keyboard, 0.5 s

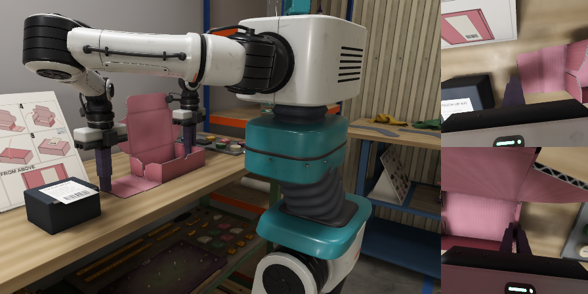R -106 330 1111, 0 100 0, 56 0 83, 9. L -305 334 811, -1 100 0, 56 1 83, 0. Base. Camera 361, 0 26 97, 100 -1 0

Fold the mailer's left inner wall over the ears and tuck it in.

R> a2 f4 w3 x9 L> d6 f13 w10
